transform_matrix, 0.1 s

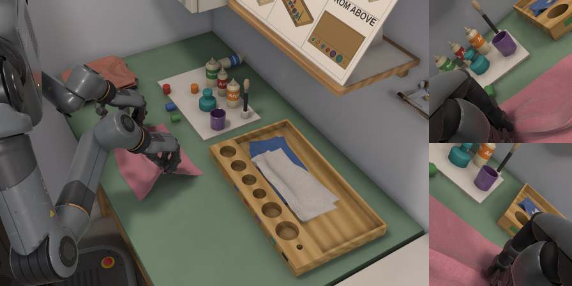R 367 -34 67, 4 2 -100, 96 28 4, 0, tips 16 43 123, 24 49 125, 6 49 124, -13 47 121. L 322 141 66, 4 2 -100, -96 -26 -4, 0, tips 17 -38 123, 24 -50 125, 6 -49 123, -13 -47 121. Camera 261 -930 991, 19 70 -69, 96 -27 -1
right matrix: -0.278 0.960 0.036 0.367 0.960 0.278 0.018 -0.034 0.008 0.039 -0.999 0.067; gripper: 0.000; thumb: 0.016 0.043 0.123; index: 0.024 0.049 0.125; middle: 0.006 0.049 0.124; ring: -0.013 0.047 0.121
left matrix: 0.265 -0.964 0.037 0.322 -0.964 -0.264 0.019 0.141 -0.009 -0.040 -0.999 0.066; gripper: 0.000; thumb: 0.017 -0.038 0.123; index: 0.024 -0.050 0.125; middle: 0.006 -0.049 0.123; ring: -0.013 -0.047 0.121

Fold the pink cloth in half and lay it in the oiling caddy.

right matrix: -0.270 0.962 0.043 0.367 0.963 0.269 0.018 -0.035 0.006 0.046 -0.999 0.080; thumb: 0.023 0.076 0.103; index: 0.022 0.028 0.113; middle: 0.006 0.039 0.118
left matrix: 0.265 -0.963 0.044 0.322 -0.964 -0.265 0.020 0.140 -0.008 -0.047 -0.999 0.079; thumb: 0.022 -0.075 0.104; index: 0.022 -0.029 0.114; middle: 0.006 -0.041 0.119
